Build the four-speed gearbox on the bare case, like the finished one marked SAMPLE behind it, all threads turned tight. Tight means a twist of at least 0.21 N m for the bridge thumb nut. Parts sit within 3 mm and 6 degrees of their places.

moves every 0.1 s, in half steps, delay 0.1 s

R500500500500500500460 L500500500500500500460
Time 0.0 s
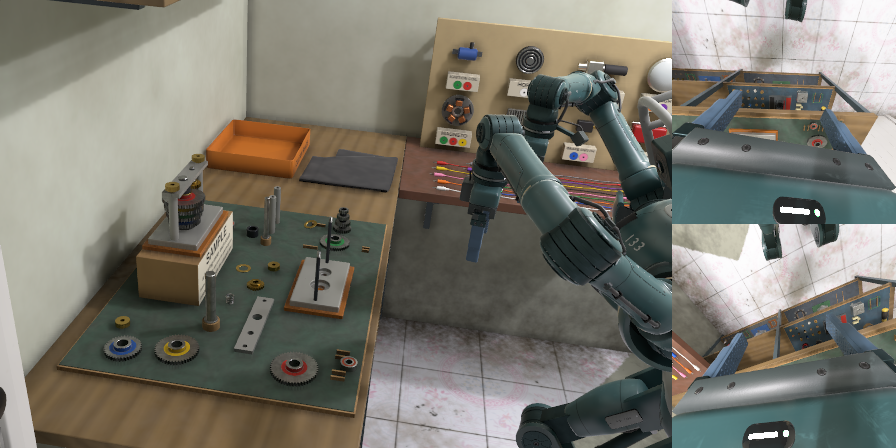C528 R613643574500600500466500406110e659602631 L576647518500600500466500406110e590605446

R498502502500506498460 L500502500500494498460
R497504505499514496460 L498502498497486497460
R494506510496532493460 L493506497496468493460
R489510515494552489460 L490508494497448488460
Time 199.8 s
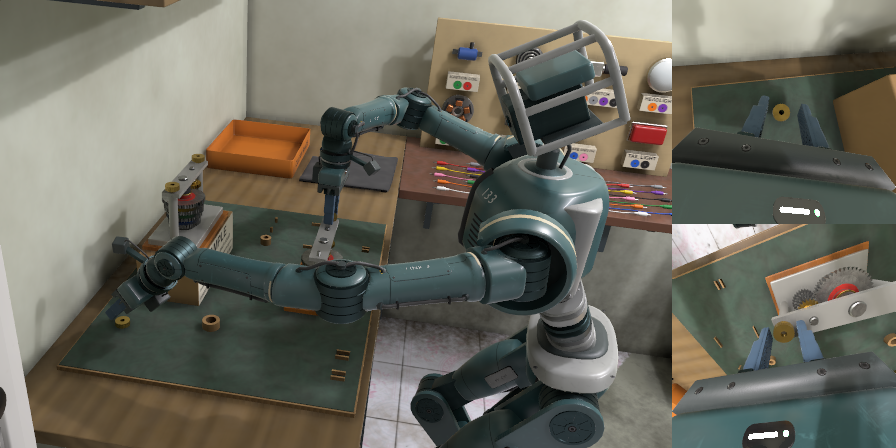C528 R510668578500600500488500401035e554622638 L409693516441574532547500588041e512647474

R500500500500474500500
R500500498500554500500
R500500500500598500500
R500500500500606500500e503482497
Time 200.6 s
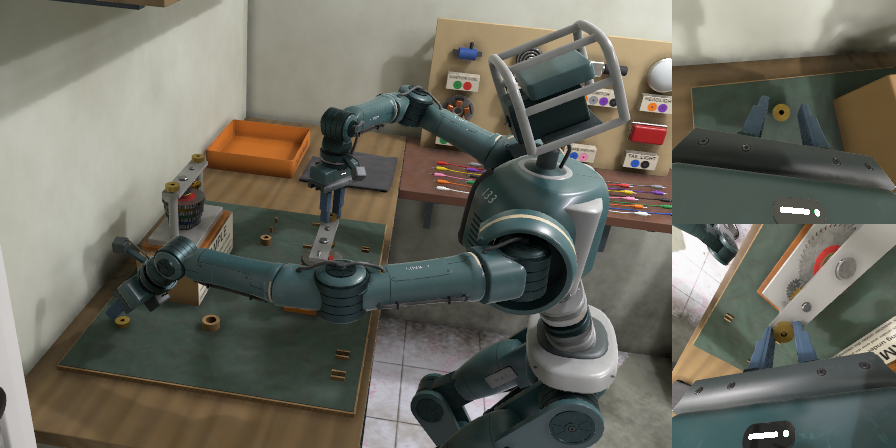C528 R510668578500600500425500434027e554620637 L409693516441574532547500588041e512647474

R500500500498606500500
R500500500498606500500
R500500500500606500500
R500500500500606502500
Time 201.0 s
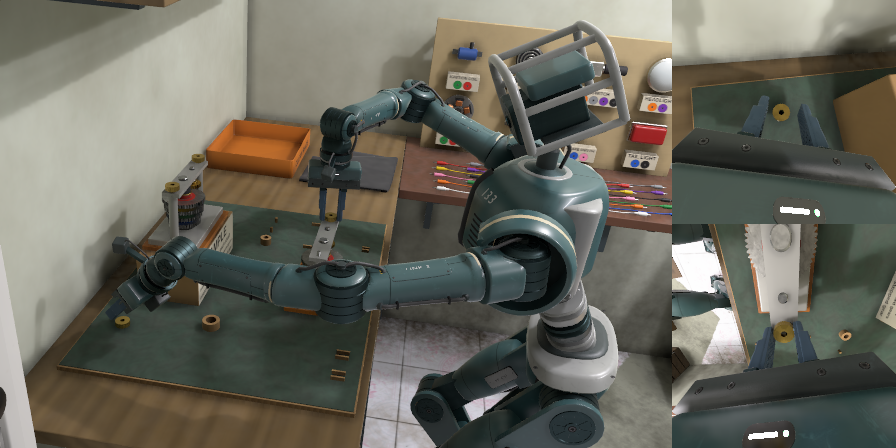C528 R510668578500600500400500496027e555617637 L409693516441574532547500588041e512647474

R500500500500606502500e507478496
R500500500500606500500
R500500500500604502500
R500500500500606502500
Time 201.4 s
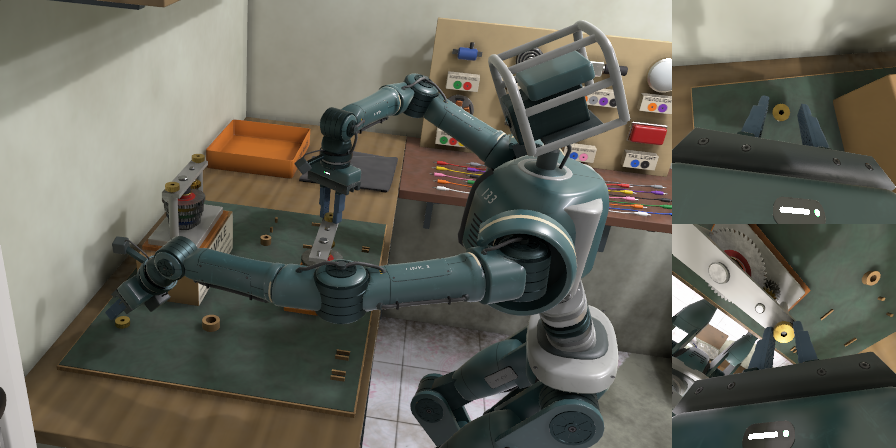C528 R510668578500600500431500573027e556613636 L409693516441574532547500588041e512647474

R500500500500606500500e507478494
R498500500500602500500
R498500500500588502500
R498500500500570502500
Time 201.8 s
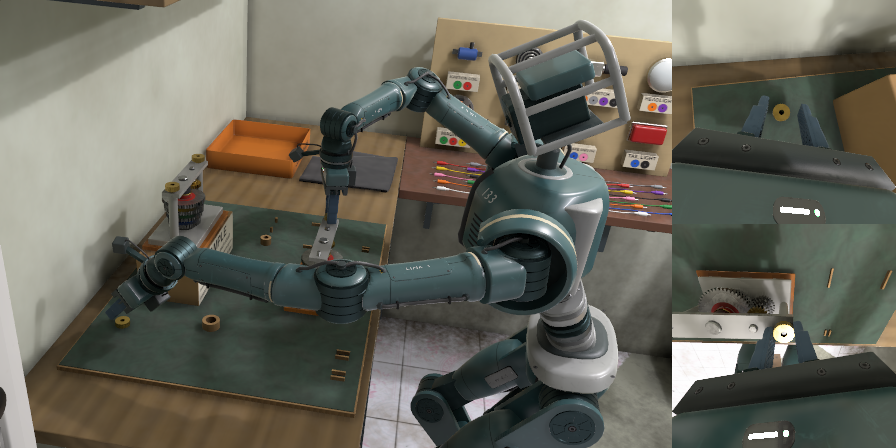C528 R510668578500600500498500600027e558609635 L410693516441574532547500588041e512647474

R500500500500560500500
R498500500500558500500
R498500500500558500500e507482494
R498500500500558500500
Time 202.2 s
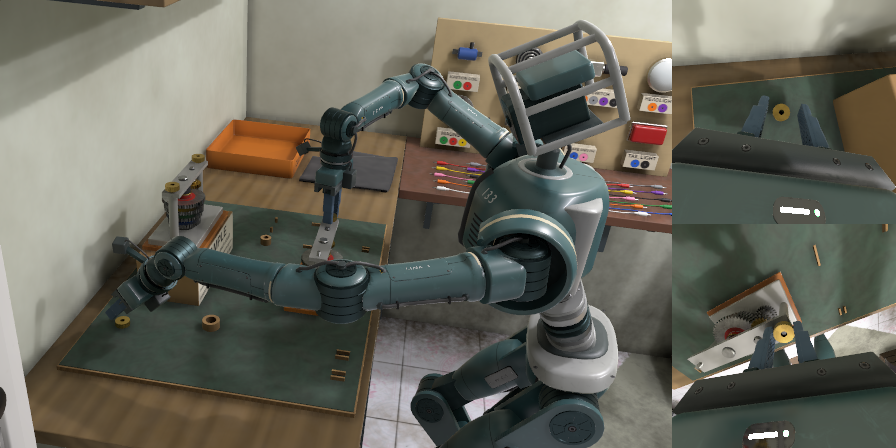C528 R510668578500600500541500591027e558606634 L409693516441574532547500588041e512647474

R498500500500558502500
R498500500500558502500
R498500500498558502500
R498500500498558500500
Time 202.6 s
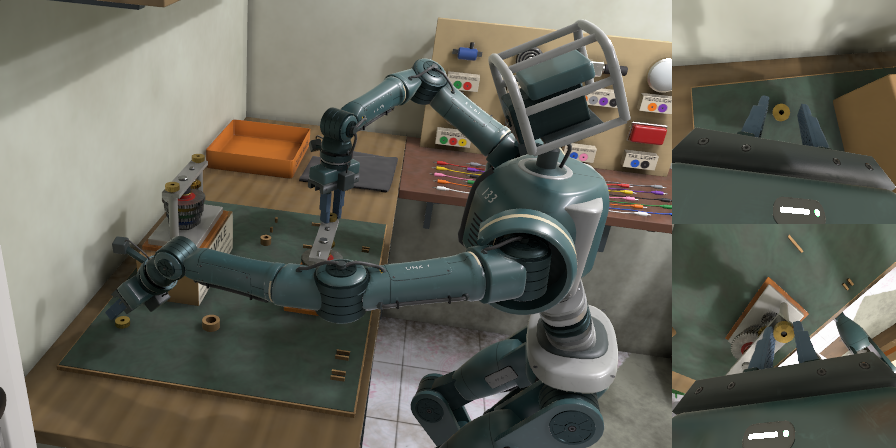C528 R510668578500600500574500567027e559603632 L409693516441574532547500588041e512647474

R500500500500558500500
R500500500500556500500
R500500500500536500500
hold
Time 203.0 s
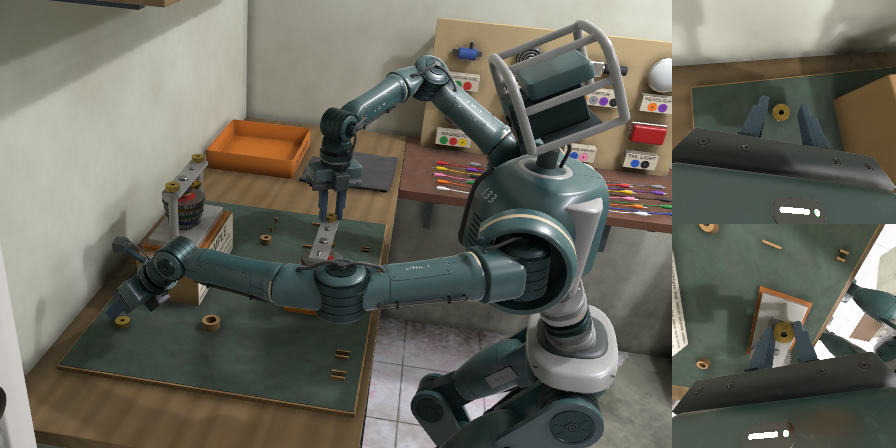C528 R510668578500600500594500534027e560601631 L409693516441574532547500588041e512647474

R500500500500504500500
hold
hold
R500500500500502500510 L500506500500500500495
R500498500500502500507 L500514500
